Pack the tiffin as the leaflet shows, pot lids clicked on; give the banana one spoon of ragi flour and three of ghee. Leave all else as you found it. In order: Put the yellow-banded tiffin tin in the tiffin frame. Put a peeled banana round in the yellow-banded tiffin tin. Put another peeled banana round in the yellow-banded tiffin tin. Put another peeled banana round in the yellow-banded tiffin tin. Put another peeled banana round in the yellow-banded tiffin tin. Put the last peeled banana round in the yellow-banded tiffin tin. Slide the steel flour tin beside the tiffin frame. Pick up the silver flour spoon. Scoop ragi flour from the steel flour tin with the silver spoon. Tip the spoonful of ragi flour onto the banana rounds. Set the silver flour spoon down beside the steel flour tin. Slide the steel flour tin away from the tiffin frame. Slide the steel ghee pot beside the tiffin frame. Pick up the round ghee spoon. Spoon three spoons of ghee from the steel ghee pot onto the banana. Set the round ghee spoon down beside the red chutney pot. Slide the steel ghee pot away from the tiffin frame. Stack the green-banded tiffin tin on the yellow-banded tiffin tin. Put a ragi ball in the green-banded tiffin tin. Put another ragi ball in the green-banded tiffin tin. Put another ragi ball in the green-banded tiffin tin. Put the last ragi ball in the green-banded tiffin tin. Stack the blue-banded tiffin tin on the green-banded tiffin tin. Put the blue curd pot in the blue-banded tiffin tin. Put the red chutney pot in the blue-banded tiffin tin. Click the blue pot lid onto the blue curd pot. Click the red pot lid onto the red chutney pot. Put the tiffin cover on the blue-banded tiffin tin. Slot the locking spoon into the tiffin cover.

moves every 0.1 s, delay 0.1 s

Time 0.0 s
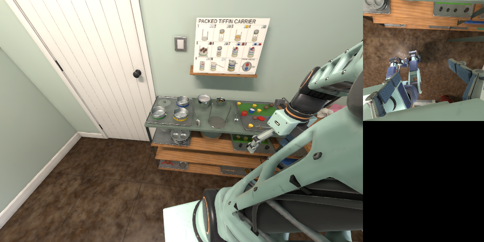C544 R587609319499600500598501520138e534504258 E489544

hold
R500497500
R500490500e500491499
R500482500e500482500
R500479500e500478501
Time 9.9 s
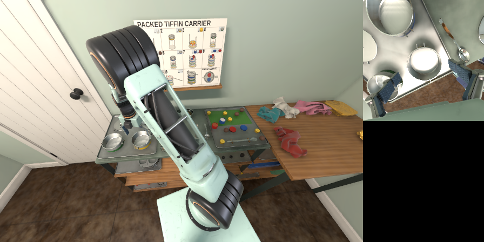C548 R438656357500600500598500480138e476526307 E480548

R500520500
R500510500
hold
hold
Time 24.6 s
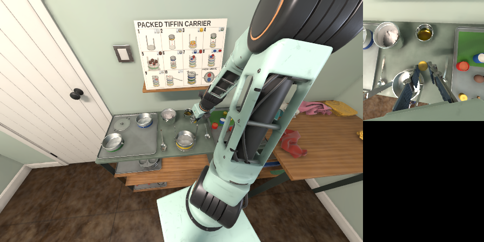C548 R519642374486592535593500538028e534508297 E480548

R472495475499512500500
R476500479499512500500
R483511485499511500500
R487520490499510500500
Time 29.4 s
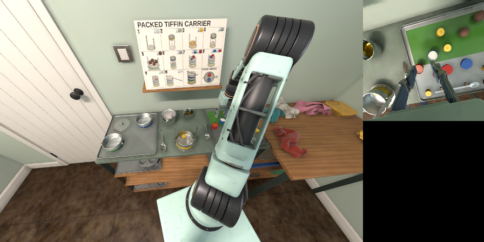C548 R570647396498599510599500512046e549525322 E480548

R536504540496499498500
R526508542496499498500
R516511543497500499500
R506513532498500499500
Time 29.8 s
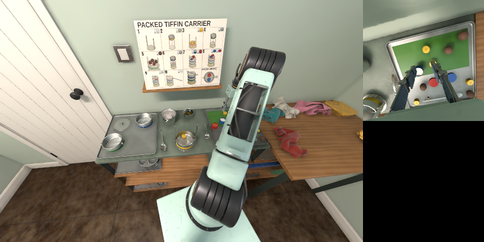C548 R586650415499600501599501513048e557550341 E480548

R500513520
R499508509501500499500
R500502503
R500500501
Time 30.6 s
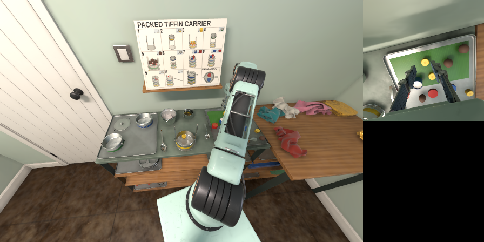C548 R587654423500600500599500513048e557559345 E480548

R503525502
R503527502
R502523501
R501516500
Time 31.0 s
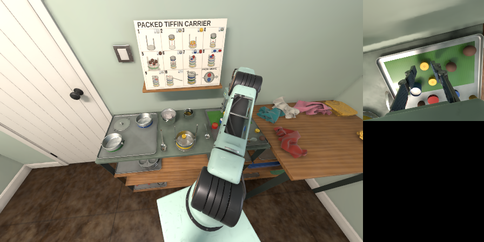C548 R588664423500600500599500513048e558564347 E480548

R500507500
hold
R500500500
R500500500500500500479
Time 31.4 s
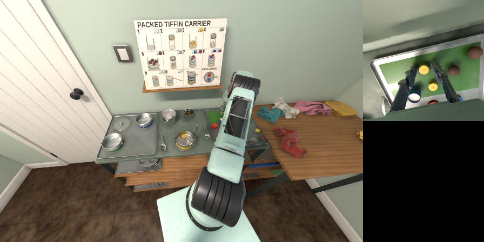C548 R588668424500600500599500513048e558567347 E480548

hold
hold
hold
hold
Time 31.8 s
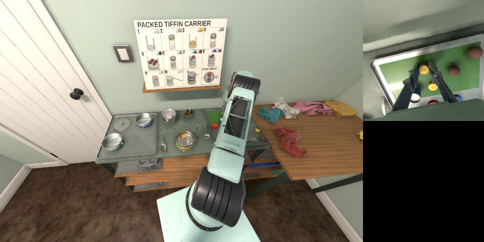C548 R588668424500600500599500513029e558567348 E480548

R500500500500500500496
hold
hold
R499495498
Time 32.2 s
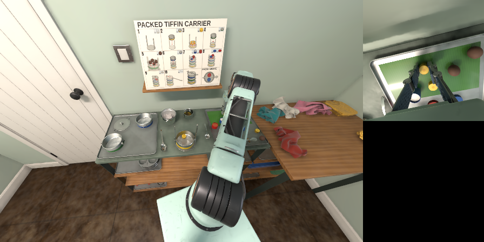C548 R588668424500600500599500513028e558567348 E480548

R497485494
R490479486502500501500
R479478476504500503500
R470481469504500504500
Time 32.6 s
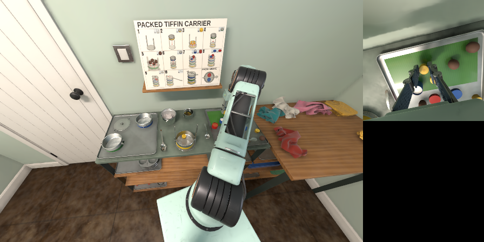C548 R585662419499600502599501513028e557558344 E480548

R466484466503500505500
R464488465502500504500
R464491466502500503500
R462493469
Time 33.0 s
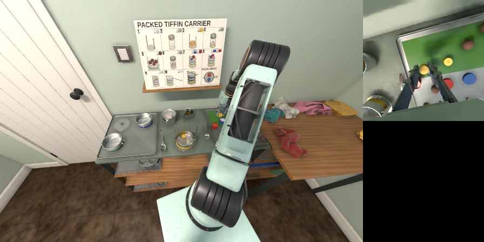C548 R570655404494599509599505513028e553537332 E480548

R460495471
R457496473498500499500
R458496474497500498500
R457497474497500498500
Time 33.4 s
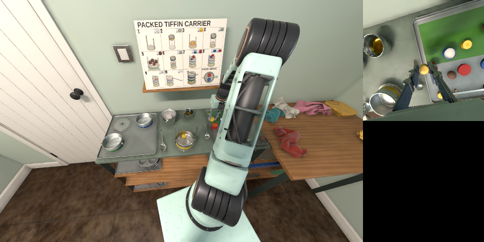C548 R550653391495600508599504513028e542523323 E480548

R457497475497500498500
R457497476497500498500
R456498475497500498500
R458498474497501498500
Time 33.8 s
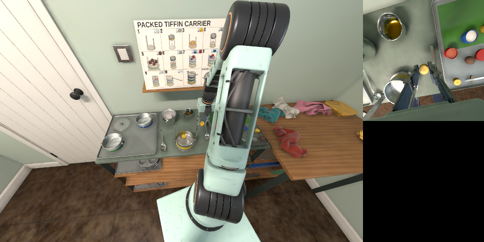C548 R533652381498600505599501512028e533518319 E480548

R459498473497501498500
R461499470
R465499466498501499500
R472499462498501500500
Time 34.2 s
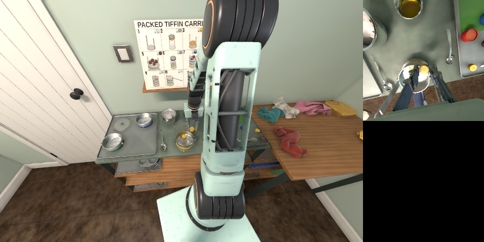C548 R516651368501600502599499511028e523514313 E480548

R479499459498501501500
R487502465
R493506476499501501500
R497506487
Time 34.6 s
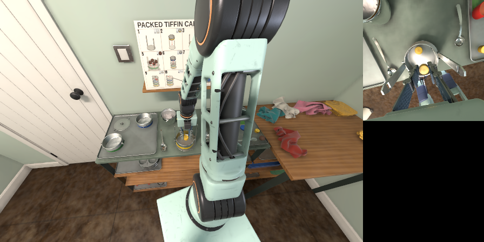C548 R508652352501600501600499509028e518510304 E480548

R499503495
hold
hold
hold
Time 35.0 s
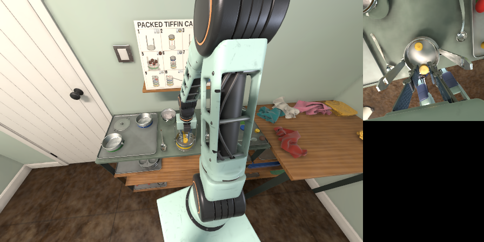C548 R507653350500600500600500509028e518510304 E480548

hold
R501509501
R502518501
R501524501
R500526500
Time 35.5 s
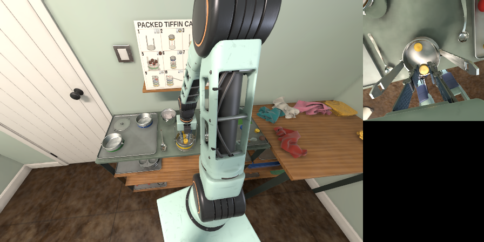C548 R508657350500600500600500509028e518511307 E480548

R500521500
R500514500500500500515
R500507500500500500506
hold
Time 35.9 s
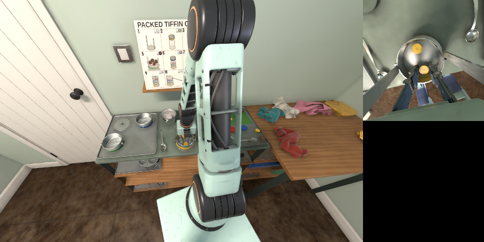C548 R508666350500600500600500509028e516516316 E480548

hold
R500498500
R500491500
R500480500
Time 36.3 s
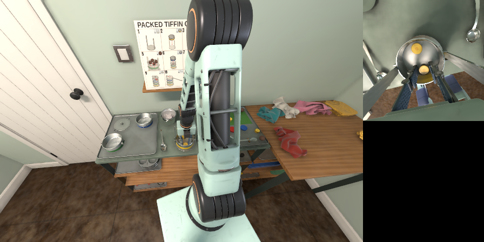C548 R508666351500600500600500509034e516516316 E480548

R500467502
R501460507
R501467524
R504480540500501500503
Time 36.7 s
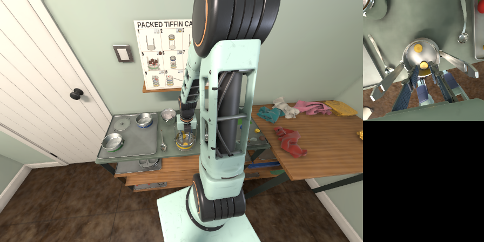C548 R508653352500600500600500509034e518510305 E480548

R517490543
R532493535e516508517
R544496526
R549499520500501500503
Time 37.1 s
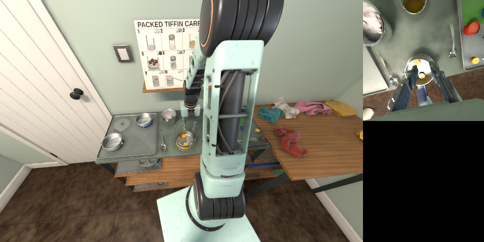C548 R515647368500600500600500508037e522512310 E480548

R549501516
R549501515
R550501515
R550500515501500500503
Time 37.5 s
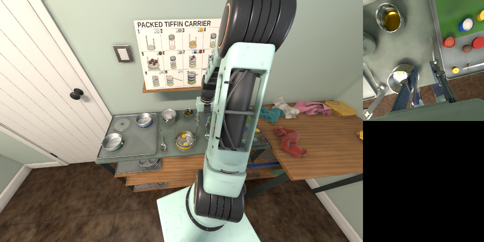C548 R539647377500600500600500508040e533516316 E480548

R550500515
R550501515500501499500
R549501515500501499500
R550501516501501500503
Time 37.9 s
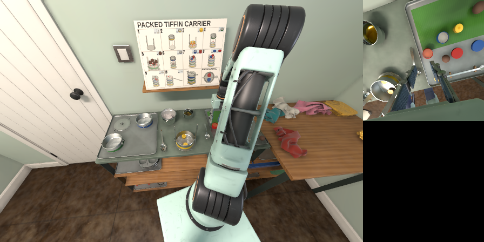C548 R558647383500600500600500507043e540520319 E480548

R550501515
R549501515
R548502519500500499500
R543504523500501499500
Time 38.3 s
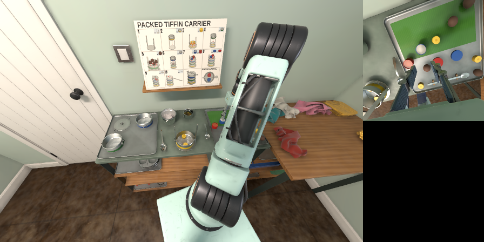C548 R580647389499600500600501506046e551527324 E480548

R528509530
R513513534
R503515528
R500513516
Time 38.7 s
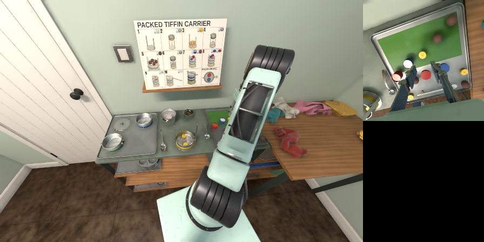C548 R593651402499600499600501505046e558541333 E480548

R499507506
R499502502
hold
hold
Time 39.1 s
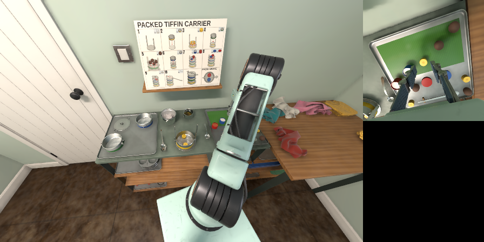C548 R594654406500600500600500505046e559545337 E480548

R499508500
R499517500
R499525500
R500527501
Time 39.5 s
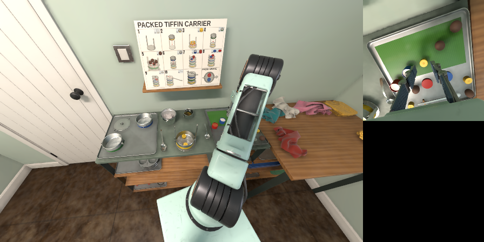C548 R593658406500600500600500505046e559547337 E480548

R500522500
R500515500
R499508500
hold
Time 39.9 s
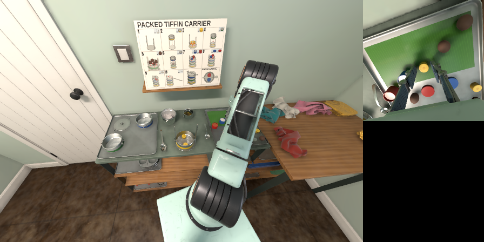C548 R593667406500600500600500505046e560552340 E480548

hold
R500499500500500500480
hold
hold
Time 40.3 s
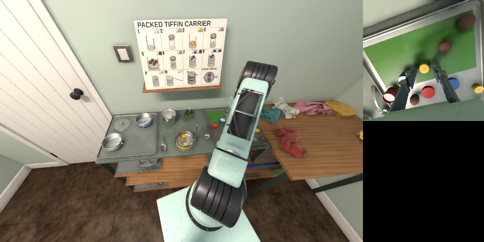C548 R593668406500600500600500505040e560552340 E480548

hold
R501498499500500500496
R501489498
R500478494
